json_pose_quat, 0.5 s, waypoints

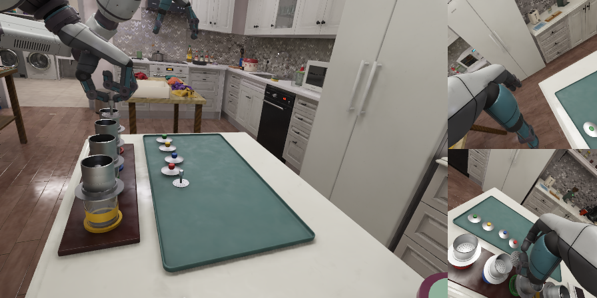R 592 -173 201, 1 0 -100, 100 -4 1, 0, tips 24 43 133, 27 70 136, 9 56 80. L 818 189 384, 0 0 -100, -100 0 0, 119, tips 22 14 152, 30 -130 154, 6 -130 154. Camera 607 -798 353, 39 83 -39, 92 -38 11
{"right": {"position": [0.592, -0.173, 0.201], "rotation": [0.003, 0.723, 0.691, 0.002], "gripper": 0.000, "thumb": [0.024, 0.043, 0.133], "index": [0.027, 0.070, 0.136], "middle": [0.009, 0.056, 0.080]}, "left": {"position": [0.818, 0.189, 0.384], "rotation": [0.001, -0.707, 0.707, 0.000], "gripper": 0.119, "thumb": [0.022, 0.014, 0.152], "index": [0.030, -0.130, 0.154], "middle": [0.006, -0.130, 0.154]}}

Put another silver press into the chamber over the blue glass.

{"right": {"position": [0.578, -0.149, 0.190], "rotation": [0.000, 0.722, 0.692, 0.001], "thumb": [0.024, 0.046, 0.132], "index": [0.028, 0.067, 0.134], "middle": [0.009, 0.055, 0.081]}, "left": {"position": [0.819, 0.189, 0.384]}}
